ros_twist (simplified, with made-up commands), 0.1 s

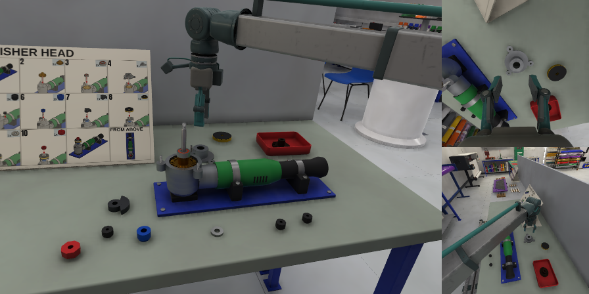R 689 -743 119, 0 0 -100, -39 -92 0, 53. Base. Camera 846 -5 403, -25 -86 -44, -97 25 7

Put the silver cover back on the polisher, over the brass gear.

twist: {linear: {x: 0.002, y: -0.003, z: -0.098}, angular: {x: 0.00, y: 0.00, z: 0.00}}
gripper: {position: 0.053}
cmd_vel: {linear: {x: 0.000, y: 0.000}, angular: {z: 0.00}}
